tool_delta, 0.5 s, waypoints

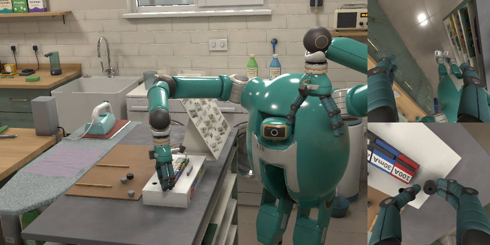R -97 678 1436, 1 100 -1, 40 -1 -92, 32, tips 0 -25 145, 12 24 146, -12 24 146. L 340 406 1193, 0 100 0, -73 0 69, 126, tips 0 75 145, 12 -74 147, -12 -74 147. Base. Camera 1647, -1 30 95, 100 5 0

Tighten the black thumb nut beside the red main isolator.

R499500500500500371501t500500500i500500500m500501500 L500500500
